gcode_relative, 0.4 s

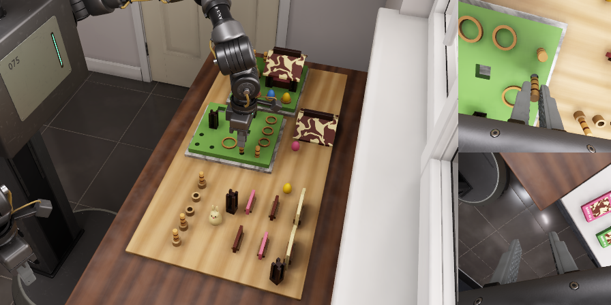R 339 -416 209, 0 0 -100, 94 -34 0, 40. L 594 170 93, 0 0 -100, 7 -100 0, 12. Camera 857 -702 1006, -22 65 -73, 94 33 0

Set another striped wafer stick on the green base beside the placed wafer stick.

T2 G91 G1 X0.8 Y0.4 Z-3.0 A0.0 B0.0 C0.0 S11.5
